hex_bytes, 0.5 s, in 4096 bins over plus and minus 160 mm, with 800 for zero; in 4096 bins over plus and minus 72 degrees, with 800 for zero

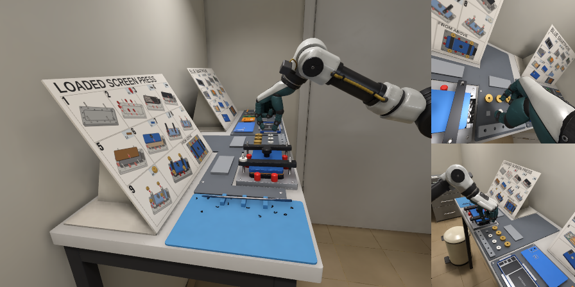R 152 167 668, -1 100 1, -75 -2 66, 14, tips 15 26 125, 16 67 126, 6 43 74, -10 40 66, -21 39 59. Base. Camera 240, -2 31 95, 100 6 0

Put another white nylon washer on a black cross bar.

69F847986800800800DB8800800800800800800800800800800800800800800800800800800
